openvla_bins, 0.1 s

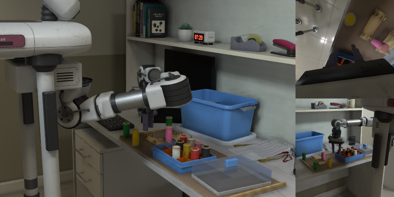R 2 115 1644, 0 98 22, 40 -20 89, 41. Base. Camera 579, 1 -98 -22

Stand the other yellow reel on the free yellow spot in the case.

117 126 140 128 128 128 95 128 128 128
